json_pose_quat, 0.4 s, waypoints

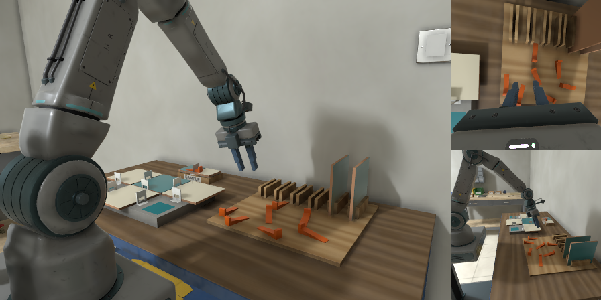R 572 -8 976, 31 -12 -94, 13 -98 17, 30. Base. Camera -132 -457 1202, 78 59 -21, 60 -80 -2
{"arm": {"position": [0.572, -0.008, 0.976], "rotation": [0.072, 0.983, 0.079, 0.151], "gripper": 0.030}, "base": [0.000, 0.000, 0.000]}

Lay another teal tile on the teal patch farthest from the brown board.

{"arm": {"position": [0.661, -0.120, 1.006], "rotation": [0.014, 0.995, 0.012, 0.103]}}
